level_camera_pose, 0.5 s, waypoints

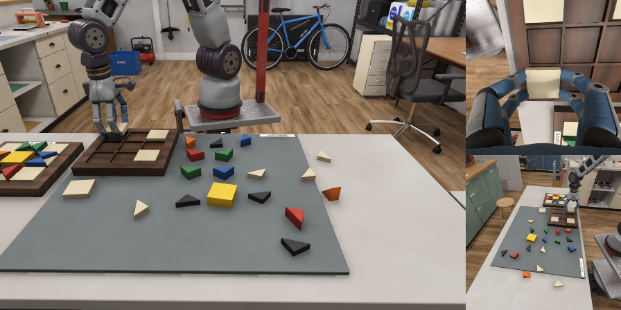R -345 378 817, 5 100 5, -1 5 -100, 51, tips 18 -34 146, 18 34 146, -18 33 146, -18 -34 146. Camera 443, 0 50 86, 100 0 0
R414594454505600505499505400051t500500500i500500500m500500500r500500500

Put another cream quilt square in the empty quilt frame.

R413597454506600506499506400036t500509498i500486497m500487497r500514497
